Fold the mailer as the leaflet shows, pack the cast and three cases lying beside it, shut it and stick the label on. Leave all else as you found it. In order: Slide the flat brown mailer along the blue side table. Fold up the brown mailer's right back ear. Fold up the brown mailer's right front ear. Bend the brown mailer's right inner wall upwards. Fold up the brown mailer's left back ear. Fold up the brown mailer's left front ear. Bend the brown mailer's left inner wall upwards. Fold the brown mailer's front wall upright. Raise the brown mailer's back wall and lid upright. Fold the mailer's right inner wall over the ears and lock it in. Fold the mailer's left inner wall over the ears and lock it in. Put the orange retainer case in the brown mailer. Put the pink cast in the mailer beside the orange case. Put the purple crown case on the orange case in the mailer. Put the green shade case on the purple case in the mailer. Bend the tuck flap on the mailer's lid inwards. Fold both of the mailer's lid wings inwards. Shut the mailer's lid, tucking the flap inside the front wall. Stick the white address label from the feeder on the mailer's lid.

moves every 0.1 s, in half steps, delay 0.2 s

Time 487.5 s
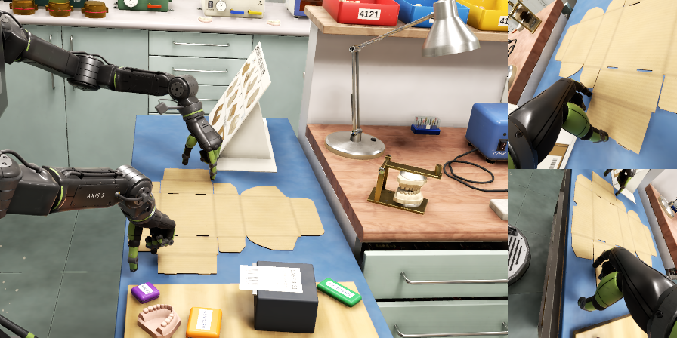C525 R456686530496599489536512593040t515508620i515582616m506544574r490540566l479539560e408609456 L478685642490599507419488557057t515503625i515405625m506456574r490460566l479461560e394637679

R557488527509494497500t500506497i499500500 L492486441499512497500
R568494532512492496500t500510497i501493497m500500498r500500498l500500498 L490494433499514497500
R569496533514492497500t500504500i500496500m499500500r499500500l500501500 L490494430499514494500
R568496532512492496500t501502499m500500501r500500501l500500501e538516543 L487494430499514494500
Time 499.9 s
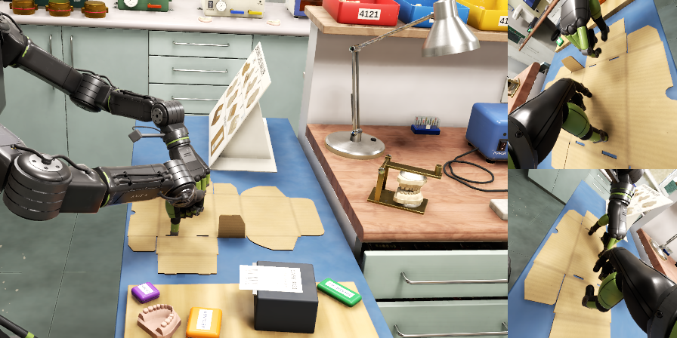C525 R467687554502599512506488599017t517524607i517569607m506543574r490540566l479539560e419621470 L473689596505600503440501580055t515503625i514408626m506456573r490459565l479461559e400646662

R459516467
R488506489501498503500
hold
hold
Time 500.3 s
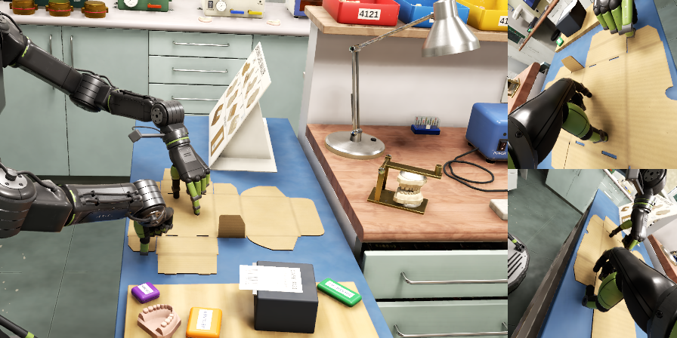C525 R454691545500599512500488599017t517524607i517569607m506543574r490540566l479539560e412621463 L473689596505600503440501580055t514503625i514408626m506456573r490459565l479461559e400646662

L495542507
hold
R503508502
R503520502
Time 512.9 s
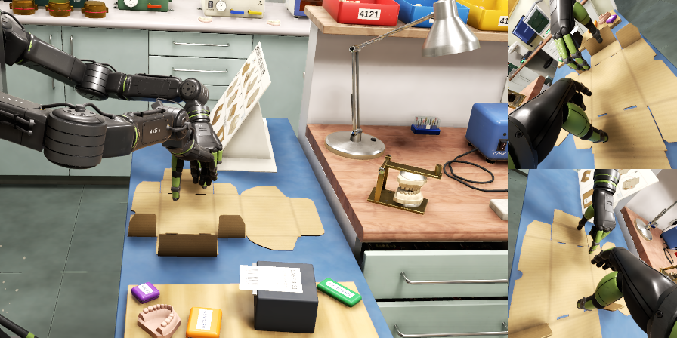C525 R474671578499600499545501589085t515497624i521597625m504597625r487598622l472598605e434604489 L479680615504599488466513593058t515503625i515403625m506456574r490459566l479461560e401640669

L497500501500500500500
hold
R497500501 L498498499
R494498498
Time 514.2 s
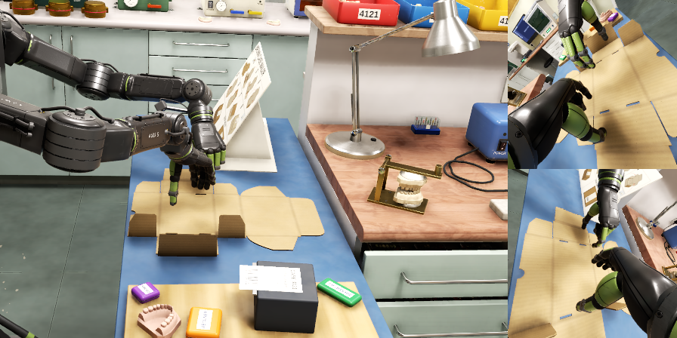C525 R473675577499600499545501589086t515496624i521597625m504597625r487598622l472598605e433607489 L483681618504599488464512593038t515491618i515419614m506456574r490459566l479461560e403639667

R497522501 L516502516501496498500t500493496i499499500
R497518501 L516500516t500494497i500504498m500500499r500500499l500500499
R497520498 L517500514500496500500t501497499i501504500m500500501r500501500l500501500
R498520499 L517500514500496500500m500500501
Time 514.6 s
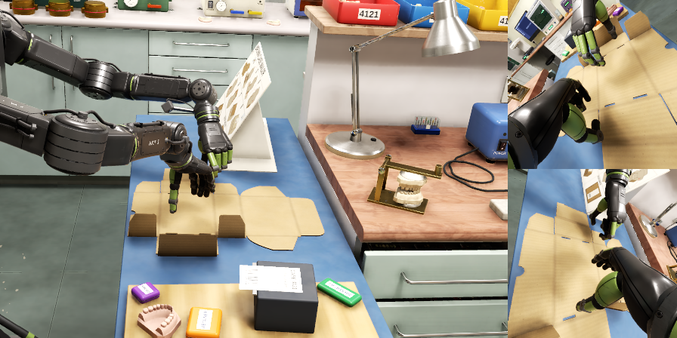C525 R473680577499600499545501589086t515496624i521597625m504597625r487598622l472598605e434608490 L487682621505599489462512592024t516480608i516425608m506456574r490459566l479461559e405638665

R498522499 L517502514t500499500m500500501r500500501
R497522501 L517502514501498498500t500499500
R497520501 L515502513501496498500i500503499m500500499
R498518499 L514504515t501491497i501510496m500500497r500500498l500499498
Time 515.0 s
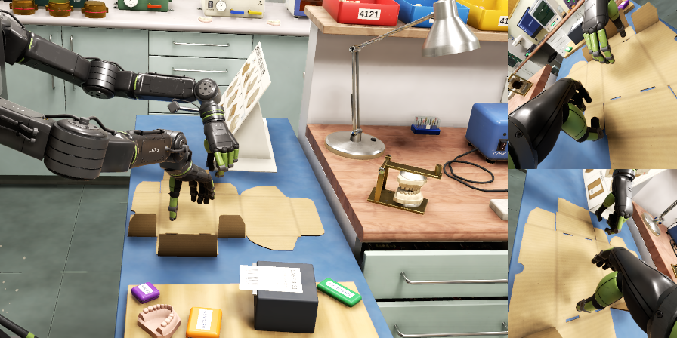C525 R473685577499600499545501589086t515496624i521597625m504597625r487598622l472598605e434611491 L490683624505599489460512591019t517477606i517430608m506457575r490460566l479461560e408636663

R498512499 L511510512500498500500t500499500i499499500m500500499r499500500l500499500
R497508501 L507514507500498500500
R497508501 L505516506i499494502r500500501
R497508501 L504516508m500500501
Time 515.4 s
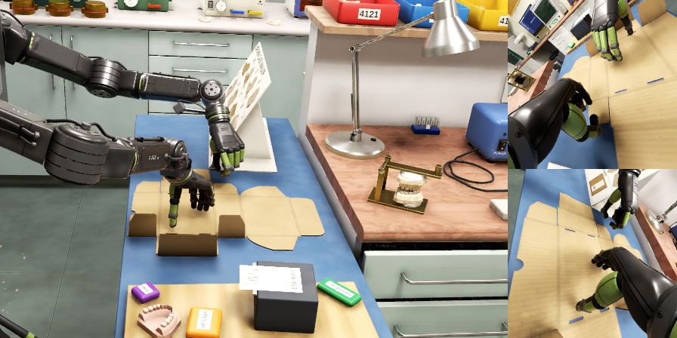C525 R473688577499600499545501589086t515496624i521597625m504597625r487598622l472598605e433613491 L494685627505599489459512590012t517473605i518434607m506457573r490460565l478461559e410635660

R498506499 L504516508
R498506499 L504516508500498500500
hold
hold
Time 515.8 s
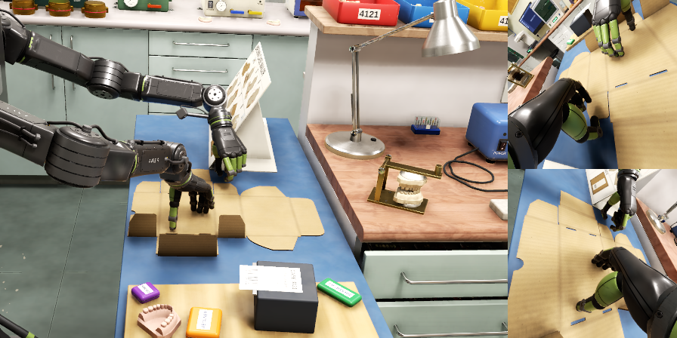C525 R473690578499600500545501589086t515496624i521597625m504597625r487598622l472598605e433614492 L495689629505599489458512590017t517476606i517430608m506457574r490460566l478461560e412634657

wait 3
Rm499501501
L497498498
hold
Rm499502501
hold
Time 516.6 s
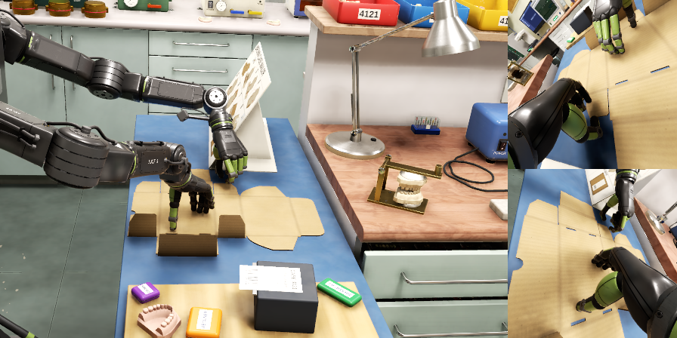C525 R473690578500600500545500589086t515496624i521597625m504597626r487598622l472598605e433614492 L495690629505599489457512590017t517476606i517430608m506457574r490460566l478461560e412634657

hold
R497506498
R497512498
R497518498
R498524496m500503500
R498528496
R496532495m499505500
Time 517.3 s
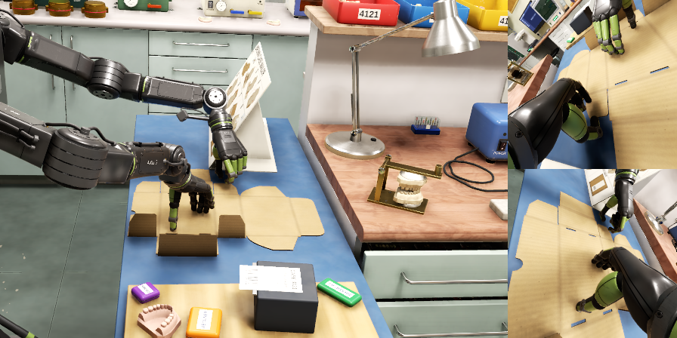C525 R473690578501600501545499589087t515495624i521597625m504595625r487598622l472598605e433615492 L495689629505599489457512590017t517476606i517430608m506457574r490460566l478461560e412634656

R495534494m499506501
R494536491t499504501m499508502
R494536491
Rt499506501m499510502
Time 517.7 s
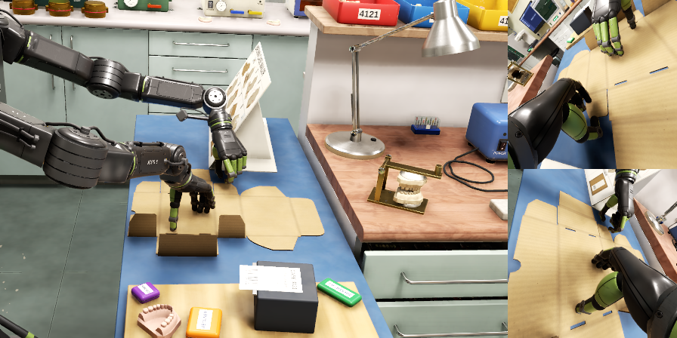C525 R473691579501600501545499589088t515493624i521597625m504593624r487598622l472598605e433615493 L495689629505599489457512590017t517476606i517430608m506457574r490460566l478461560e412634656

Rm499511502
Rt499507501m499512502
Rt499508501
R494538491m498513501 L500502500
Rt499508501m498513501 L499504502
Rt499509501m498514501 L501506503
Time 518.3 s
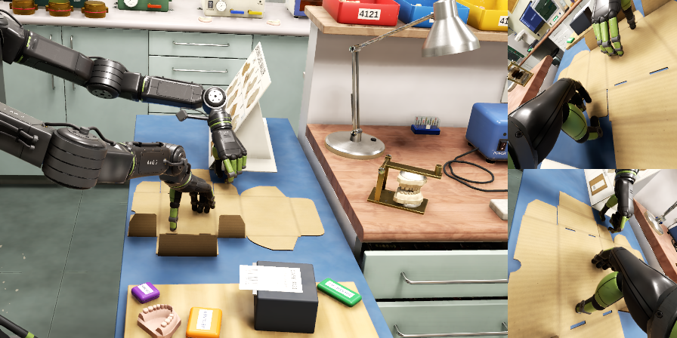C525 R473691578501600501545499589087t515494624i521597625m504594625r487598622l472598605e433615493 L495689628505599489457512590017t517476606i517430608m506457574r490460566l478461560e412634656

Rm498514501 L501504503
Rm498515501
Rt499509502
Rt499510502m498516501
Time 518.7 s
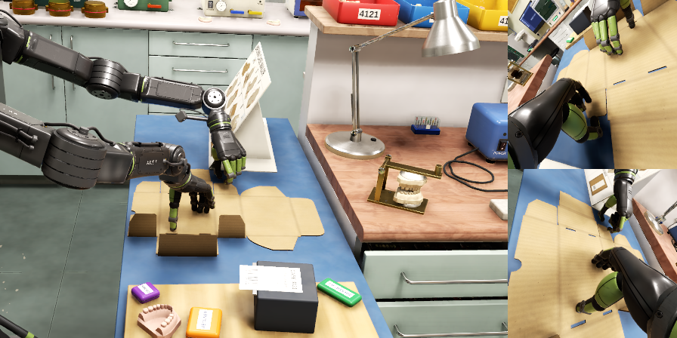C525 R473691578501600501545499589087t515494624i521597625m504595625r487598622l472598605e433615492 L494690629505599489457512590017t517476606i517430608m506457574r490460566l478461560e412634656

hold
hold
L506504502
Rt499511501 L508506503
Rt499509502m499510500
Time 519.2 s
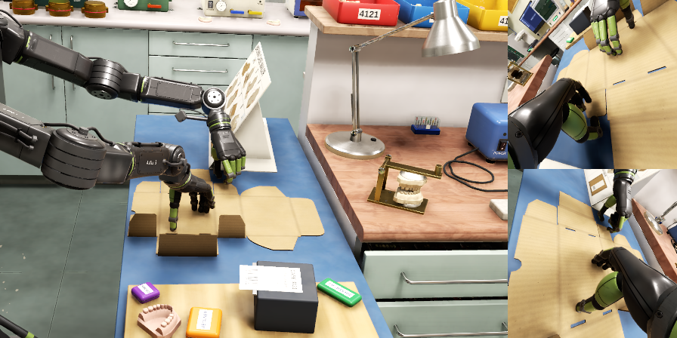C525 R473690578501600501545498589090t515495624i521597625m504602625r487598622l472598605e433615492 L495690629505599489457512590017t517476606i517430608m506457574r490460566l478461560e412634656

Ri500497501m501500500
Rt500515502i500494501m501495500
Rt500523502i500490502m501491501
Rt500535500i500485501m501488501
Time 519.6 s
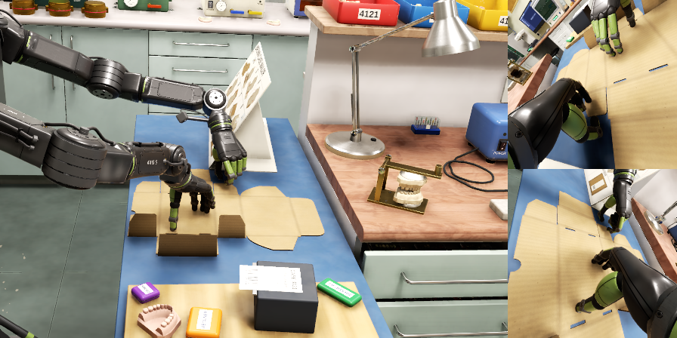C525 R474691578501600501545499589092t516493624i521595626m503605625r487598622l472598605e433615493 L495691629505599489457512590017t517476606i517430608m506457574r490460566l478461560e413633655

Rt500533500i500486501m501489501 L501504498
Rt500530500i500488501m500491501 L501510498
Rt501523500i500492501 L501510498
Rt501512501i500497501 L502510501
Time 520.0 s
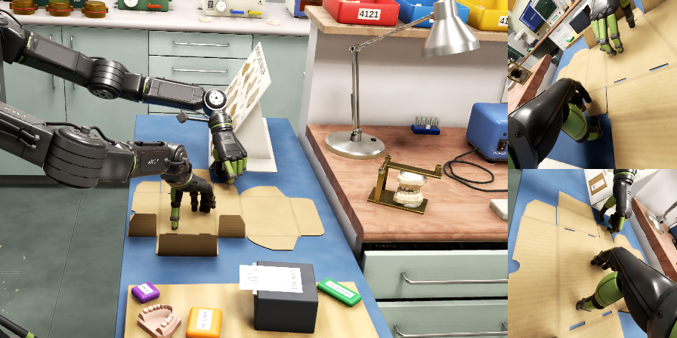C525 R474690579500600500545500589079t515501625i521592626m504599625r487598622l472598605e434615493 L495691629505599489457512590017t517476606i517430608m506457574r490460566l478461560e413633654

Rt501505500i500499500m500497500 L502510501
Rt501500500i500502500m500498500 L500510500
Rt500497500i500503499m500499500 L500500500
hold
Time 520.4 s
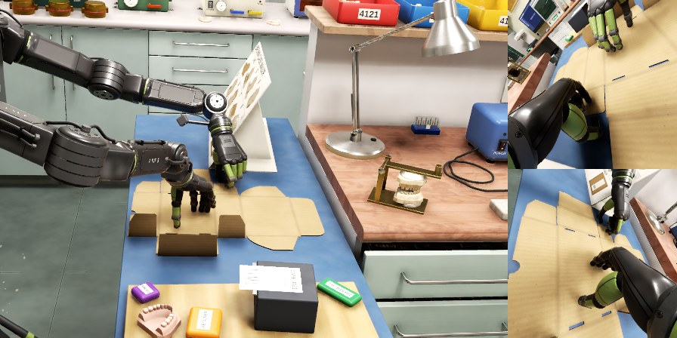C525 R474690579500600500545500589073t515506625i521591626m504597625r487598622l472598605e434615493 L496693629505599489457512590017t517475606i517430608m506457574r490460566l478461560e414633653

L501500498
hold
hold
hold
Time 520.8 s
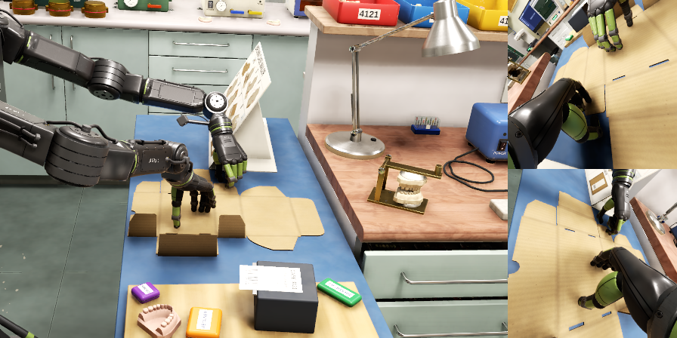C525 R474690579500600500545501589074t515505625i521590626m504596625r487598622l472598605e434615494 L496693629505599489457512590017t517476606i517430608m506457574r490460566l478461560e414633653

Rt500496500i500504500 L498500492
Rt500495500i500505500 L496502485
Rt500494500 L497502483
Ri500506499m500501500 L500500486
L500496486t502500501
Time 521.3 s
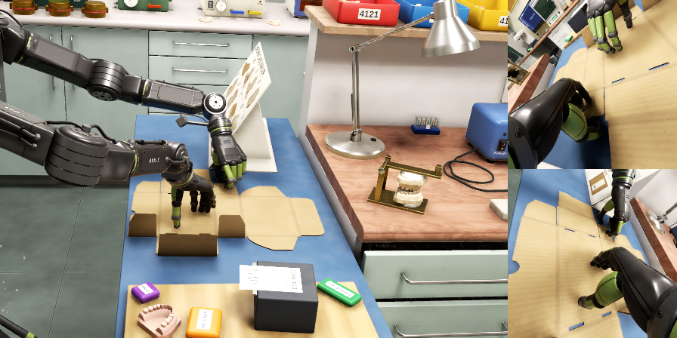C525 R474690579500600500545501589076t514504625i521594626m504596625r487598622l472598605e434615494 L495693627505599489457512590018t516476606i517430608m506457574r490460566l478461560e413635654

L500490486
Rt501495499 L501484488
L500482490t503498499
Lt503497498
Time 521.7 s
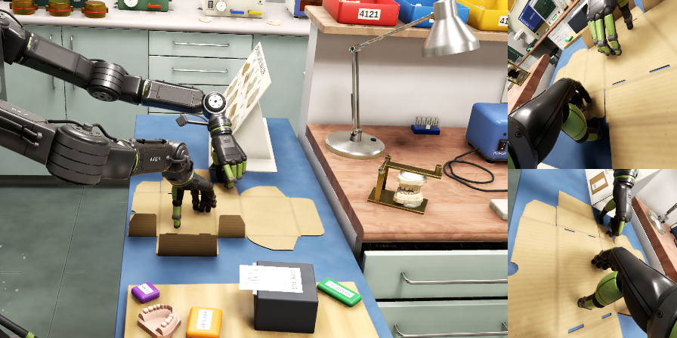C525 R474690580500600499545501589078t514503625i521596625m504595624r487598622l472598605e434615494 L495691627505599489457512590020t516478608i517430608m506457574r490460566l478461560e412635655

hold
Lt503496498
Ri500501500 L500496490t503496498
Rm500503501 Lt504495498
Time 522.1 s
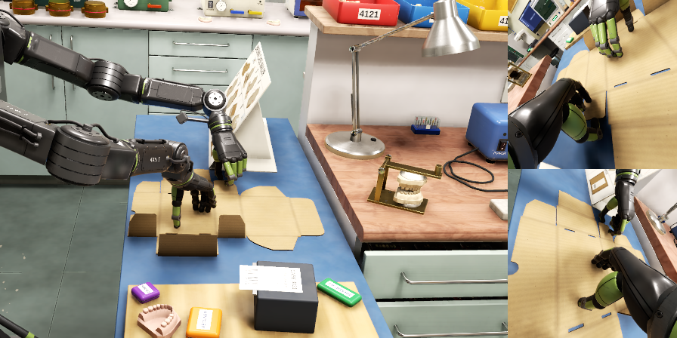C525 R474690579500600499545501589078t514503625i521596625m504595624r487598622l472598605e434615494 L495690627505599489457512590020t516478607i517430608m506457574r490460566l478461560e412635655

L501490488t504495498
L500484486t504494498
L501480484
L501480481
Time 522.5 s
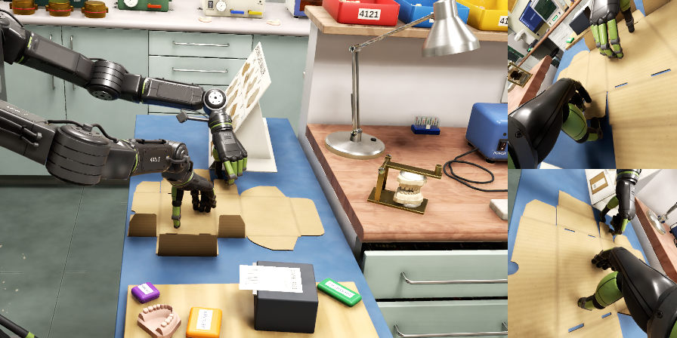C525 R474690579500600499545501589078t514503625i521597625m504595624r487598622l472598605e434615494 L495689627505599489457512590019t516478607i517430608m506457574r490460566l478461560e412634656

L500478478t503494498
L503478475501500498500
L502478472501500496500t503494498
L501480467502500494500t503494499
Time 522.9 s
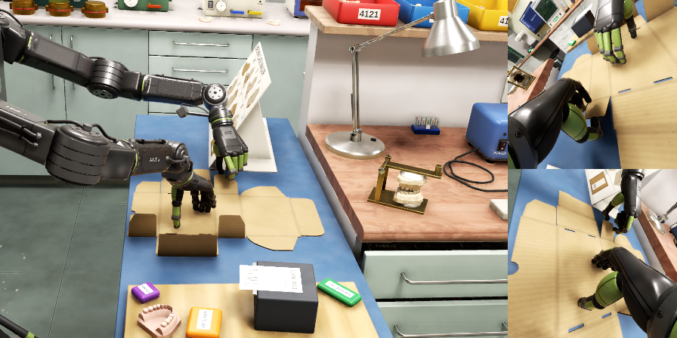C525 R474690579500600499545501589078t514503625i521597625m504595624r487598622l472598605e434615494 L496684624506599490458512590018t518476605i517430608m506457574r490460566l478461560e412634657

L502484462503498492500
L503488456504498491500t502496500
L502496451506498487500t501497501
L503504446507498486500t500500502
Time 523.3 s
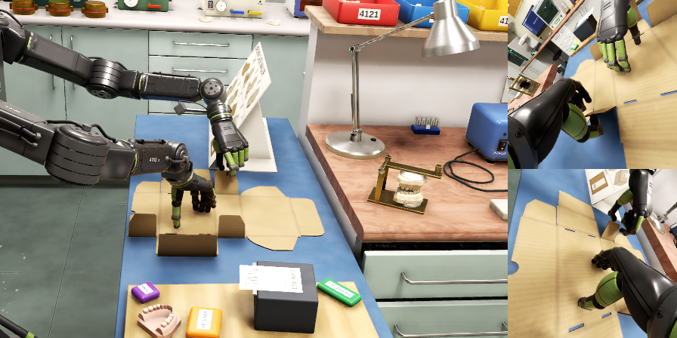C525 R474690579500600499545501589078t514503625i521597625m504595624r487598622l472598605e434615494 L497679617513599492458512590013t519471602i517430608m506457574r490460566l478461560e411635658

L504516442507498486500t499502504
L505530443507498486500t498505505
L504538445t498505505
L504536452502500494500t499504503
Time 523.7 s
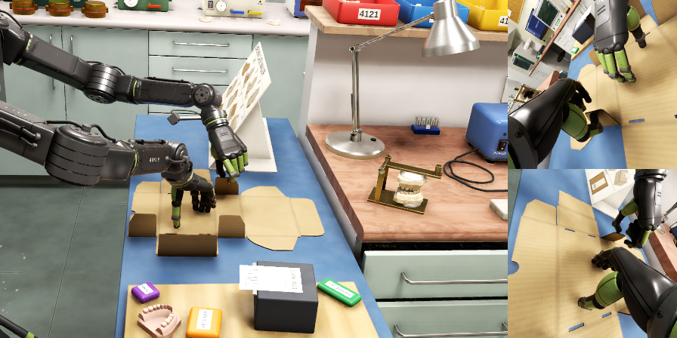C525 R474690579500600499545501589078t515503625i521597625m504595624r487598622l472598605e434615494 L498683605522597498458512590014t518473606i517430608m506457574r490460566l478461560e410639655

L503542463t499503502
L500540476499500502500t499503501
L491508489494502513500
L482476498489504524500t500501500
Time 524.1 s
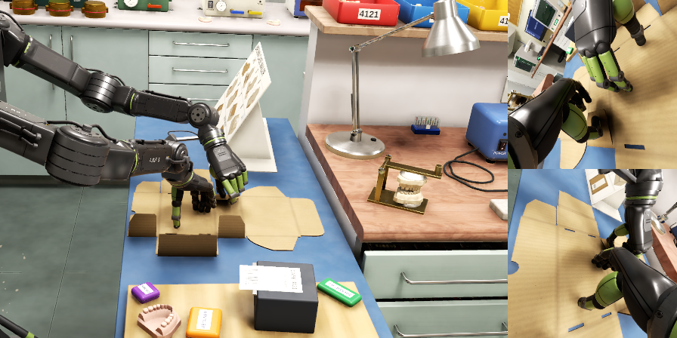C525 R474690579500600499545501589078t515503625i521597625m504595624r487598622l472598605e434615494 L499690599523597498458512590018t517476608i517430608m506457574r490460566l478461560e410642649

L475456507489506524500e511474515
L467450516491508520500t501499499
L454456529494510513500t501499499
L442464535497510505500
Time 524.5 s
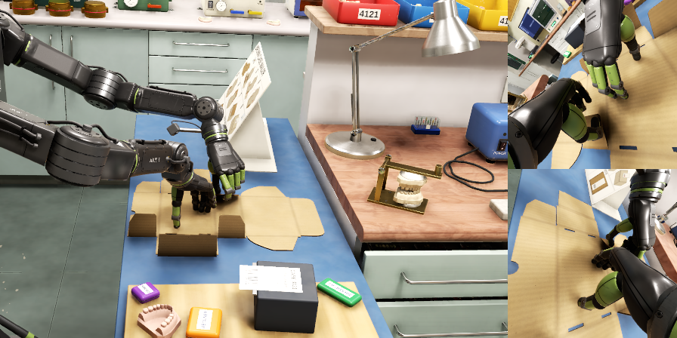C525 R474690579500600499545501589078t515503625i521597625m504595624r487598622l472598605e434615494 L493683600507599490460512591019t516477608i517430608m506457574r490460566l478461560e412638652

L427486542499510502500t500499499
L420508542502512501500
L417522543502514501500
L417524543499514502500
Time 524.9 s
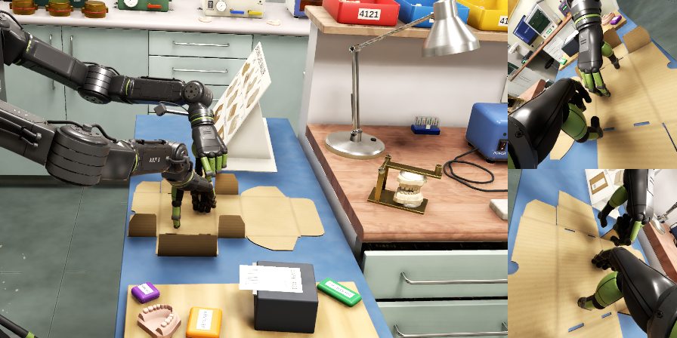C525 R474690579500600499545501589078t515503625i521597625m504595624r487598622l472598605e434615494 L476680610505599489468512594017t517476607i517430608m506457574r490460566l478461560e402642665

L415526543499514502500
L415526543499514502500
L415526543499514502500e431502555
L422524539502512501500
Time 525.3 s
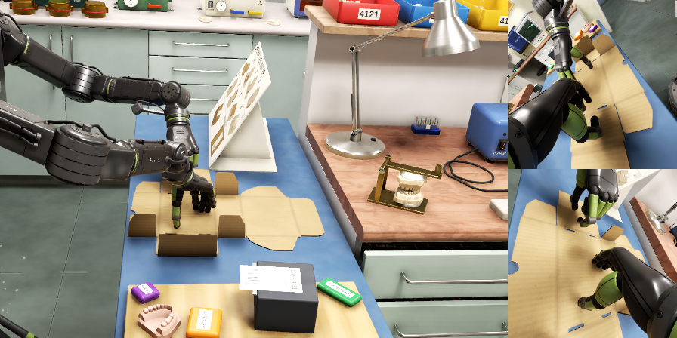C525 R474690579500600499545501589078t515503625i521597625m504595624r487598622l472598605e434615494 L457686620503599488478513597017t517476606i517430608m506457574r490460566l478461560e387646677

L451516522502508501500
hold
L501500498
hold
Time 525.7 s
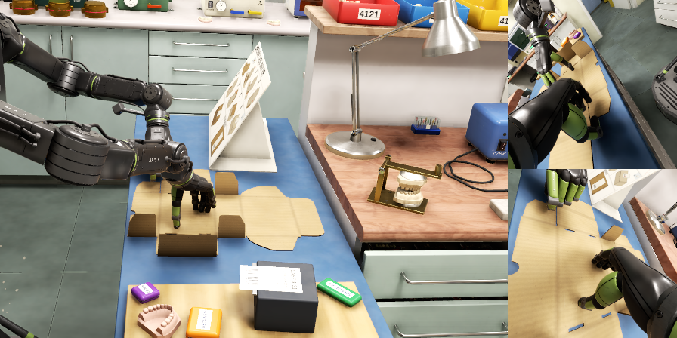C525 R474690579500600499545501589078t514503625i521597625m504595624r487598622l472598605e434615494 L448689624503599488482512598017t517476606i517430608m506457574r490460566l478461560e378645684

L501500498
L498510499
L496522499
L497522498
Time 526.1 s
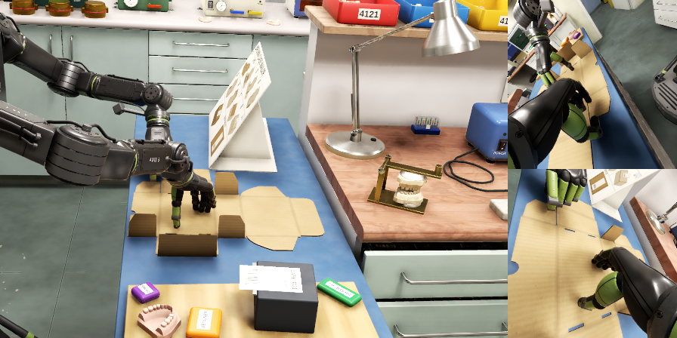C525 R474690579500600499545501589078t515503625i521597625m504595624r487598622l472598605e434615494 L448690624502599488482512598017t517476606i517430608m506457574r490460566l478461560e378645684

L499514497
L501506498
hold
hold
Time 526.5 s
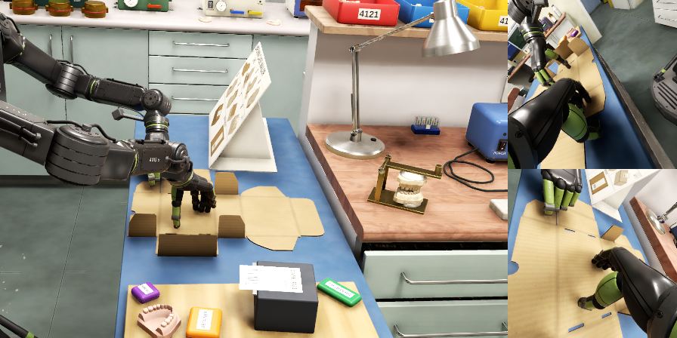C525 R474690579500600499545501589078t514503625i521597625m504595624r487598622l472598605e434615494 L448693624502599488482512598017t517476606i517430608m506457574r490460566l478461560e378646683

L503502492
L503502485
L502502482
L502500482
L502494487
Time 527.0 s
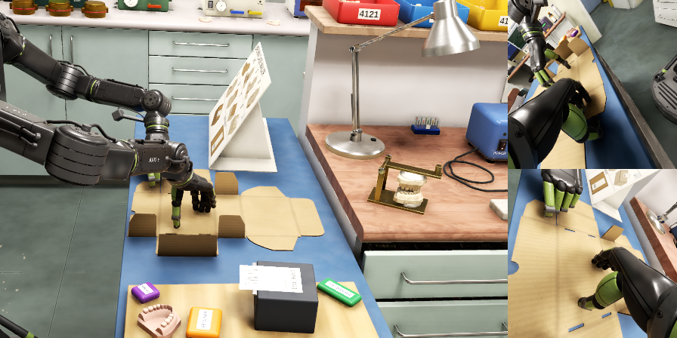C525 R474690579500600499545501589078t514503625i521597625m504595624r487598622l472598605e434615494 L448693623502599489483512598017t517476606i517430608m506457574r490460566l478461560e378647682

L500488490t500499501
L500484490
L500484493t501498499
L500488493t501497499
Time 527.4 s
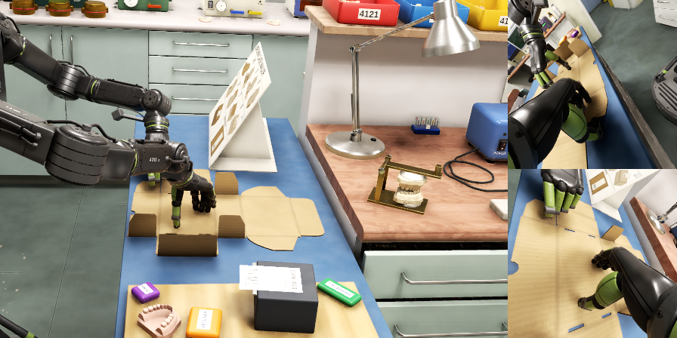C525 R474690579500600499545501589078t514503625i521597625m504595624r487598622l472598605e434615494 L448692622502599489482512598020t516478608i517430608m506457574r490460566l478461560e379647683

Lt501496498
hold
Lt501495498
Lt501495498
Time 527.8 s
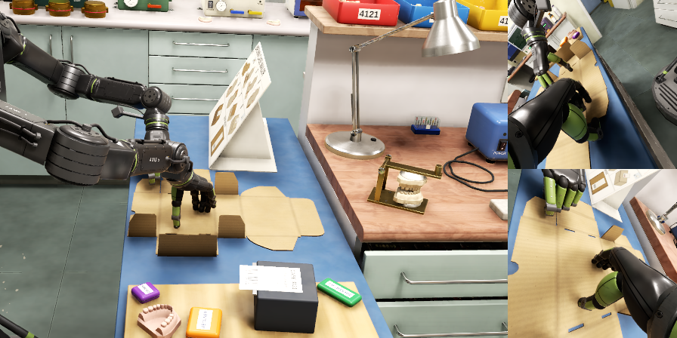C525 R474690579500600499545501589078t514503625i521597625m504595624r487598622l472598605e434615494 L448690622502599489482512598020t517478607i517430608m506457574r490460566l478461560e379646683

L500494493t501494498
L500488490t501494498
L499482487t501494498
L499480484
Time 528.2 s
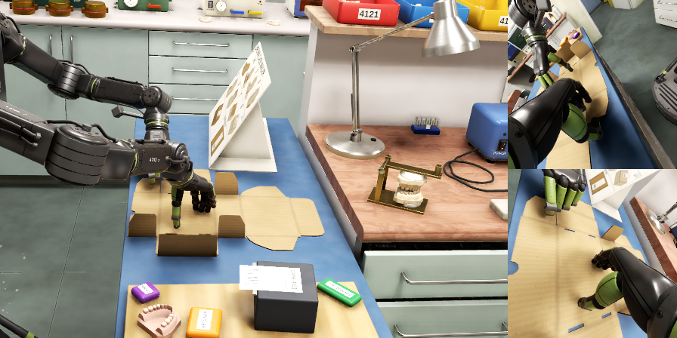C525 R474690579500600499545501589078t514503625i521597625m504595624r487598622l472598605e434615494 L448689621502599489482512598019t517478607i517430608m506457574r490460566l478461560e379646683

L501478481t501493498
L502478480t501493498
L501478477
L502478472t501493498
